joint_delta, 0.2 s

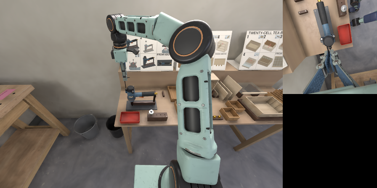R joints 3 38 53 69 -30 87 -49, 525 246 1106, -1 -2 -100, -100 -7 1, 3. Torso joints 332. Base. Camera 2 136 1472, 72 1 -70, 2 -100 0

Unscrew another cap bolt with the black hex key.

R519525552496463512226497 B500500500
